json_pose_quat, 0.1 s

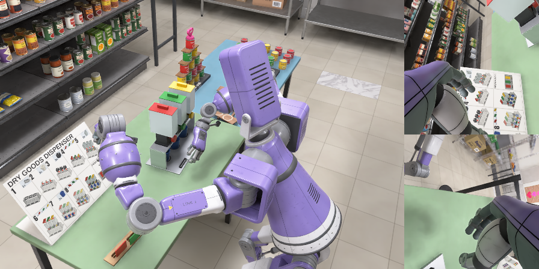R 430 -125 106, 45 32 -84, -59 81 0, 32, tips 15 23 124, 24 70 125, 6 70 125, -10 40 66. L 589 243 366, 34 24 -91, -58 82 0, 68, tips 15 -5 125, 24 -88 125, 7 -88 125, -10 -40 66. Base. Camera -162 968 1248, 34 -70 -63, -89 -46 3
{"right": {"position": [0.430, -0.125, 0.106], "rotation": [0.273, -0.296, 0.911, 0.087], "gripper": 0.032, "thumb": [0.015, 0.023, 0.124], "index": [0.024, 0.070, 0.125], "middle": [0.006, 0.070, 0.125], "ring": [-0.010, 0.040, 0.066]}, "left": {"position": [0.589, 0.243, 0.366], "rotation": [0.204, -0.297, 0.931, 0.063], "gripper": 0.068, "thumb": [0.015, -0.005, 0.125], "index": [0.024, -0.088, 0.125], "middle": [0.007, -0.088, 0.125], "ring": [-0.010, -0.040, 0.066]}, "base": [0.000, 0.000, 0.000]}

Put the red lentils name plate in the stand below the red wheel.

{"right": {"gripper": 0.033, "index": [0.023, 0.071, 0.125], "middle": [0.006, 0.071, 0.125], "ring": [-0.010, 0.040, 0.065]}, "left": {"gripper": 0.069, "ring": [-0.010, -0.040, 0.065]}, "base": [0.000, 0.035, 0.000]}
